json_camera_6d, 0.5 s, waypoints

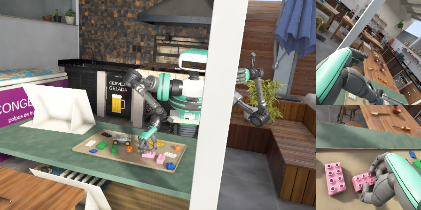R -47 246 1223, 6 99 9, -81 10 -58, 15, tips 17 25 107, 18 67 108, 6 44 67, -9 41 60, -21 41 54. L 365 -162 1267, -100 10 0, -2 -17 99, 96, tips 15 12 123, 21 -106 124, 4 -106 125, -13 -107 122, -28 -104 102. Base. Camera 568, 7 -97 -25
{"right": {"position": [-0.047, 0.246, 1.223], "rotation": [0.589, 0.041, -0.807, -0.806, 0.104, -0.583], "gripper": 0.015, "thumb": [0.017, 0.025, 0.107], "index": [0.018, 0.067, 0.108], "middle": [0.006, 0.044, 0.067], "ring": [-0.009, 0.041, 0.060], "little": [-0.021, 0.041, 0.054]}, "left": {"position": [0.365, -0.162, 1.267], "rotation": [-0.094, -0.981, -0.172, -0.017, -0.171, 0.985], "gripper": 0.096, "thumb": [0.015, 0.012, 0.123], "index": [0.021, -0.106, 0.124], "middle": [0.004, -0.106, 0.125], "ring": [-0.013, -0.107, 0.122], "little": [-0.028, -0.104, 0.102]}, "base": [0.000, 0.000, 0.000]}

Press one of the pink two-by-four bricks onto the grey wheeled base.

{"right": {"position": [-0.091, 0.201, 1.249], "rotation": [0.612, 0.038, -0.790, -0.788, 0.111, -0.606], "gripper": 0.012, "thumb": [0.017, 0.026, 0.106], "index": [0.018, 0.063, 0.106], "middle": [0.006, 0.045, 0.066], "ring": [-0.010, 0.042, 0.058], "little": [-0.021, 0.041, 0.054]}, "left": {"position": [0.365, -0.162, 1.267], "rotation": [-0.094, -0.981, -0.172, -0.017, -0.171, 0.985], "gripper": 0.096, "thumb": [0.015, 0.012, 0.123], "index": [0.021, -0.106, 0.124], "middle": [0.004, -0.106, 0.125], "ring": [-0.013, -0.107, 0.122], "little": [-0.028, -0.104, 0.102]}, "base": [0.000, 0.000, 0.000]}
